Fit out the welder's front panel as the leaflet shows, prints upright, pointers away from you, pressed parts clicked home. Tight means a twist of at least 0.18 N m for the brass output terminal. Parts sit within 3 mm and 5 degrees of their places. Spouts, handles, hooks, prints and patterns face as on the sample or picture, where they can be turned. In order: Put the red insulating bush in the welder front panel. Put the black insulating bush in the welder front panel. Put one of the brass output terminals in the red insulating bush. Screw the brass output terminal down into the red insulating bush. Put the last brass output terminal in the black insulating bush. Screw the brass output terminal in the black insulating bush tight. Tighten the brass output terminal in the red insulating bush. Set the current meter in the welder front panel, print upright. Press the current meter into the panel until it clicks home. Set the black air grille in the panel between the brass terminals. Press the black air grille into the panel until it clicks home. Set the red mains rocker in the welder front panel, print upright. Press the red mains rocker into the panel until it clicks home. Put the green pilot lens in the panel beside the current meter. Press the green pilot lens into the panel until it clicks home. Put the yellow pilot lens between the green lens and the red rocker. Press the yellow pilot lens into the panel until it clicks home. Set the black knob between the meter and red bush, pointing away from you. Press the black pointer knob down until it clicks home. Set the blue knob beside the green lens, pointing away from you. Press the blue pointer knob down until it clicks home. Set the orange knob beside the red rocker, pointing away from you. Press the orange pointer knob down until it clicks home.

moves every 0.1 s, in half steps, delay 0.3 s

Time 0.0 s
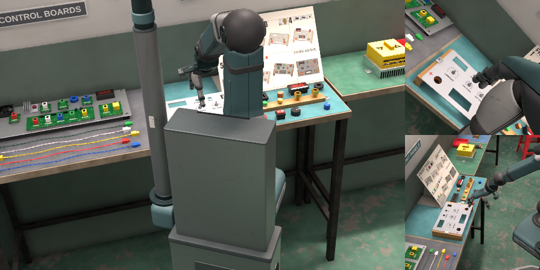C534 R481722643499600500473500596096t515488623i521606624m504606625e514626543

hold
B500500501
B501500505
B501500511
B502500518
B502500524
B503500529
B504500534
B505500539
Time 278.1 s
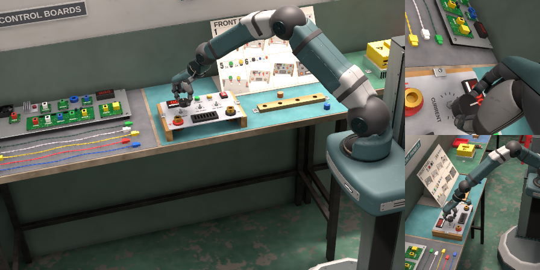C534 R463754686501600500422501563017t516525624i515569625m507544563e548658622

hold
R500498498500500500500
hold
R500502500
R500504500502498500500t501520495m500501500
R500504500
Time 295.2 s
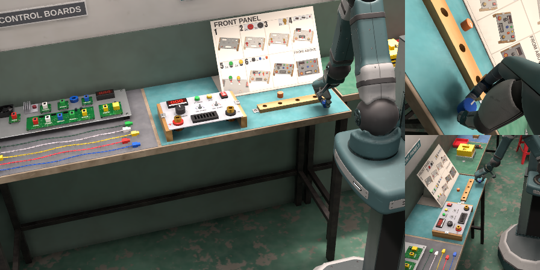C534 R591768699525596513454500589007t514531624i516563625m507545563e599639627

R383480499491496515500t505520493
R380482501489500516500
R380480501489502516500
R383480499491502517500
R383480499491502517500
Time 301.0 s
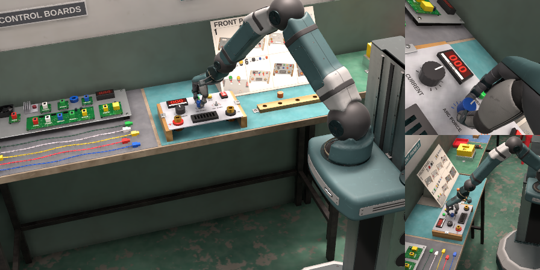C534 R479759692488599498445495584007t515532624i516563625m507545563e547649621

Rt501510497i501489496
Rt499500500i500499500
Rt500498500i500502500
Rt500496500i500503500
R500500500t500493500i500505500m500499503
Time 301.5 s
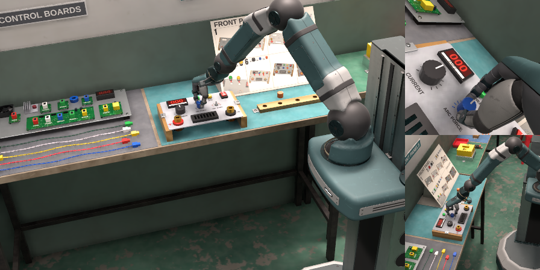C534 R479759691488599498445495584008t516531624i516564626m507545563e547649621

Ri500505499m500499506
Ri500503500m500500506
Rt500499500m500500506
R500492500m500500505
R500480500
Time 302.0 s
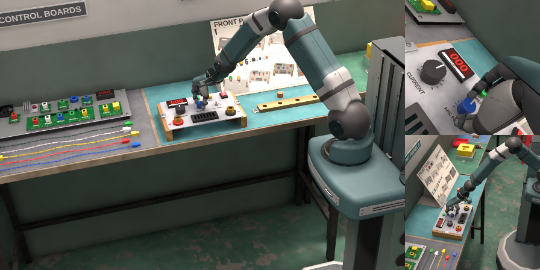C534 R479759691488599498445495584018t515524624i516570625m507544568e547649621

R500476500501496496500t500505500i500494500m499500503
R500482500502488490500
R498488500502482486500i500494500m500500501
R498488500505480485500t500499500i500498499
R498490500502484488500t500505499i500493498m500500499
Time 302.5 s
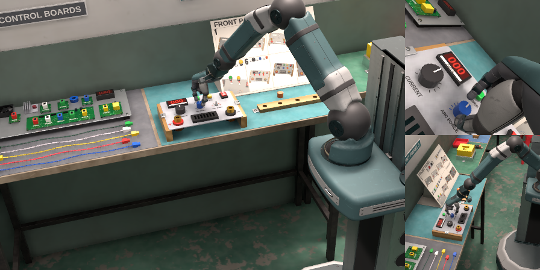C534 R480755691492600498442496582013t516527624i516567626m506544574e548648620

R500496500501492494500t499502500i499499500m500499500
Rt500506499i500494499m500500499
Rt501512496i502488496m500500497
Rt500503501i500497501m500500501
hold
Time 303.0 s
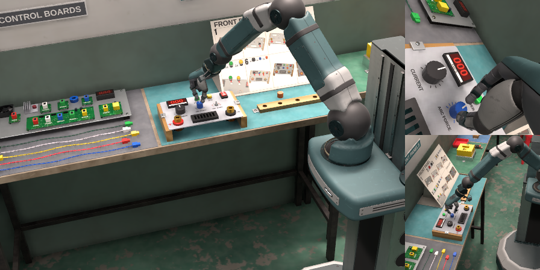C534 R480754691500600500434500575004t515532624i516559624m506543573e548648620

Rt499498502i499503502m500500502
Rt500499500i500499500
Rt501508497i502491497m500500498
Rt500501500i500499500m499500500
R500502500t501507498i501494498m500500499
R500508500t501512496i502489495m500500497
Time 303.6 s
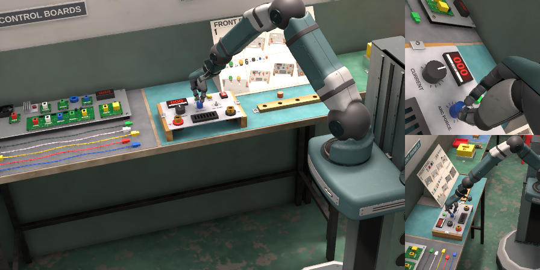C534 R480754691500600500434500575000t515535624i516556625m506543574e548648620

R500512500t502518493i503484492
R500514500t501512495i502489495m500500497
R500514500t500503499i500497499m500500497
R500516500t500501500i500499500m500500497
R500522500t501510497i501491497m500500497
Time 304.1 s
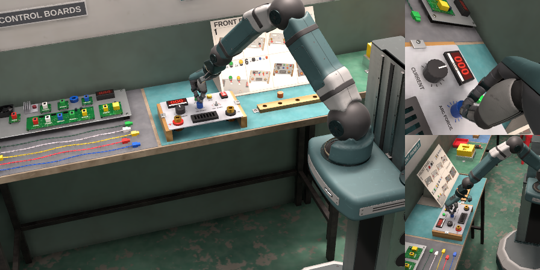C534 R480755691500600500434500575000t516541623i517551623m506543571e547648620

R502528500t502516494i503486494m500500497
R502532500498500498500t501516494i502487494m500500497
R502536500t501513495i499490495m500500497
R500538500t500510497i496494497m500501498
R504538503t502508498i500494498m500501498
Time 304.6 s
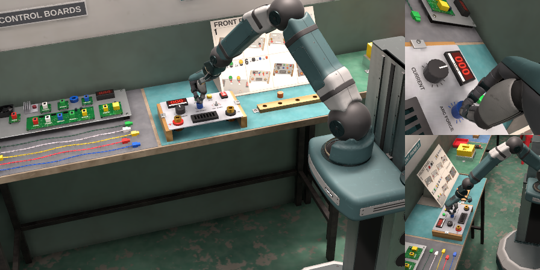C534 R479756692499600501434499575000t516541623i523548623m506544566e547649621

Ri501495498
Rt502507498
Rt502506498i500496498
R504532503t502505499i500497499
R504520503t502508498i501495498
R504508503t502506499i500496499m500500501
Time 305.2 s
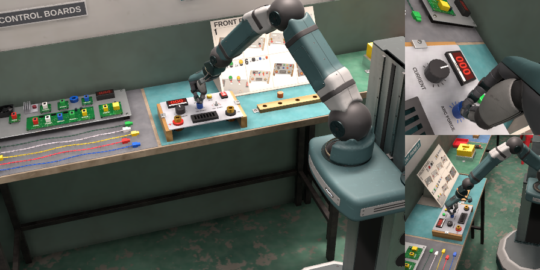C534 R479756691499600500434499575000t514541622i517550623m506545563e546649621

R504498503t501501500i499502500m500498503
R504490501t501494501i499508501m500499507
R504484501t501492501i499509501
R502484500t501486501i499515501m500500504
Rt500486501i499514501m500500502
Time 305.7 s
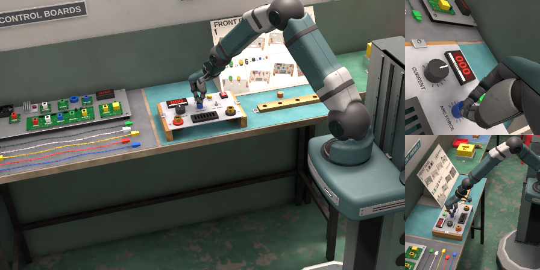C534 R479755691500600500434500575000t514540623i517554624m506543566e547648620

Rm500500502
Rm500500502
Rm500500502
Rm500500502
Rm500500502
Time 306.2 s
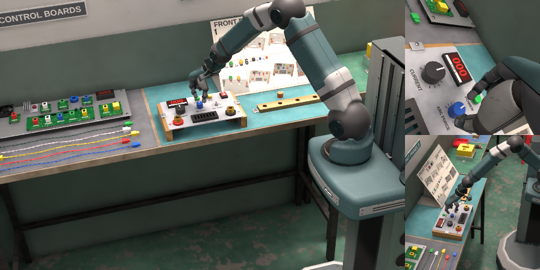C534 R480753692500600500434500575018t515523625i515570625m506543572e548647619

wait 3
R508486503500502500500
R519474507500504500500
R548476518500510500500
R572490528498518502500
R584502534497526506500
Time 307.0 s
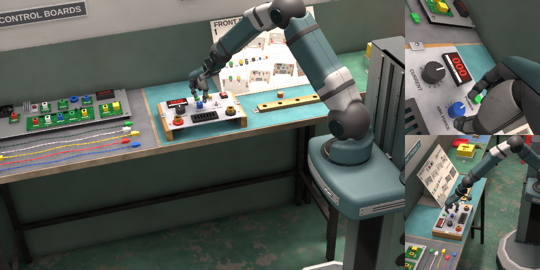C534 R481750692500600500435500576019t515523625i515571625m506543574e550646619

R582508532494530509500
R577510527494534511500
R571512524494534513500
R565512523494534513500
R562512518493534515500
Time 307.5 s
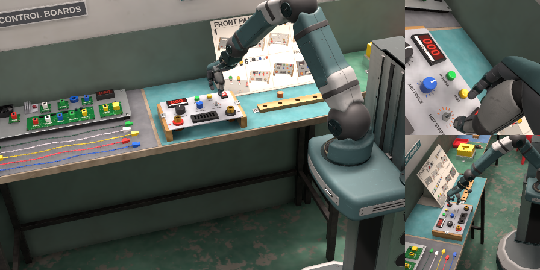C534 R498750699495600497451500587019t515523625i515571625m506543574e558643620

R560512516495534515500
R558510516497532516500
R559512514497532518500
R559514512499532518500
R559514512499532518500
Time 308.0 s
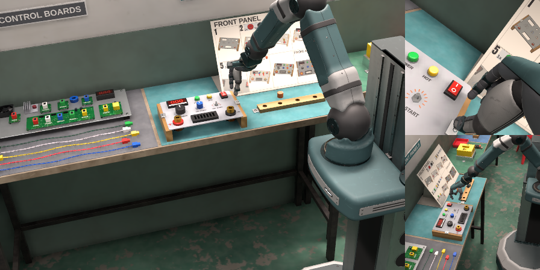C534 R514753704480598496480500598019t515523625i515571625m506543574e563642621

R561512512501532518500
R563514512501532518500
R567516513503532519500
R573518514505534519500
R578520517505534519500
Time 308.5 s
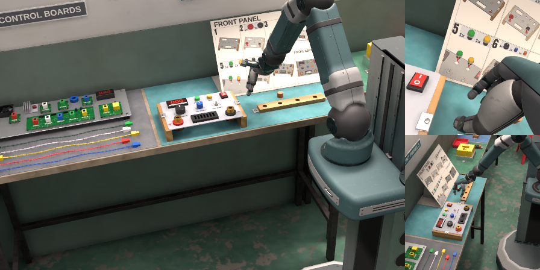C534 R529756707462592505512500599019t515523625i515571625m506543574e569641623

R587520523506532515500
R595520526505528509500
R594518530503524505500
R585514528502518502500
R563510523500514500500
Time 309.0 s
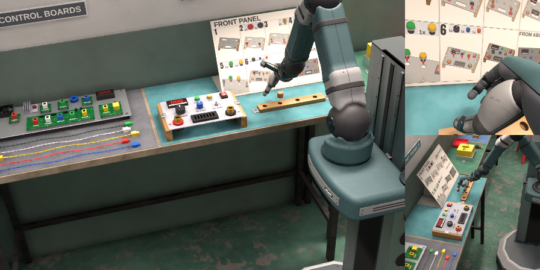C534 R550761713452585521540500592019t515523625i515571625m506543574e575644628

R544508515500508500500
R525504508500504500500
hold
hold
hold
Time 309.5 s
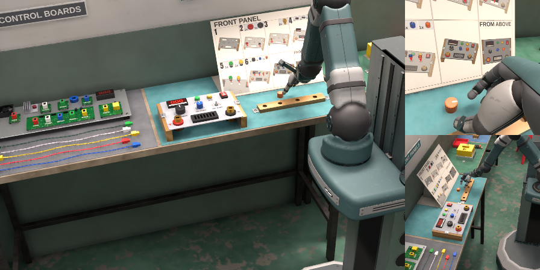C534 R563764718454585526550500587019t515523625i515571625m506543574e580646632

R490504511500498500500
R478508521500496500500
R467516529500494500500
R464522533500494500500
R474528524500496500500
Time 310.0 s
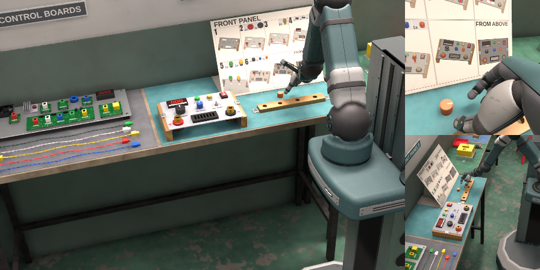C534 R562764720454585526549500587019t515523625i515571625m506543574e580647633

R488530510500498500500
R498528502
R500522500
R500512500
hold
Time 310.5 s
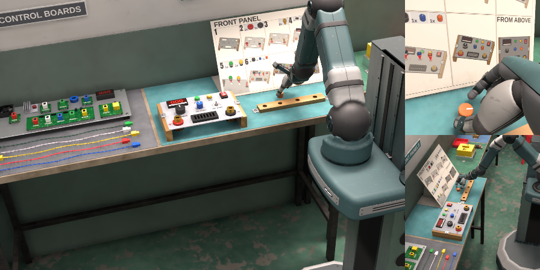C534 R557771725453585524546500589019t515523625i515571625m506543574e577654639

hold
Rt500506500i499495500
hold
R500500500t500506500i500495500
Rt500505500i501494500
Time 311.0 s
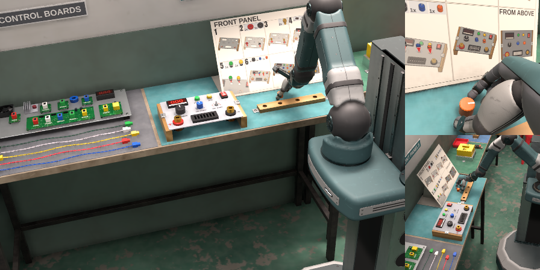C534 R557773725453585524546500589018t515524625i515570626m506543574e577655640

Rt500505500i501494500
Rt500501500i500498500
Rt500505498i500495498m500500499
Rt501509497i501492497m500500497
Rt501511497i502490497
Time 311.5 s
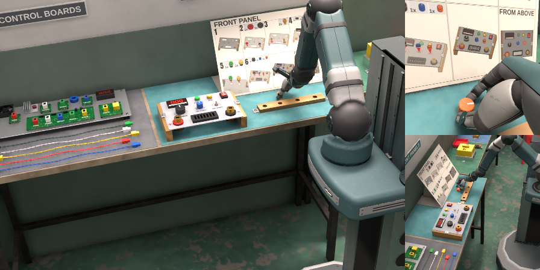C534 R557773725453585524546500589009t515529625i515564626m506543574e577655640

Rm500500497
Ri501490497m500500497
Rm500500497
Rm500500497
R500500500500498498500
